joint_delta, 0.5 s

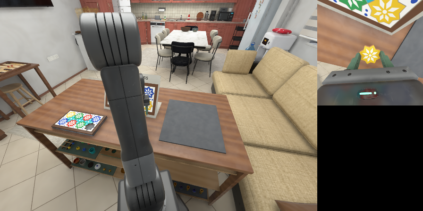R joints -5 25 98 0 56 7, 476 -29 108, 0 -1 -100, -2 -100 1, 58. Torso joints 342. Base. Camera -86 -18 633, 75 -16 -64, -21 -98 0

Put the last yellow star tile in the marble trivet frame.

R345525473505501657490 B500500500
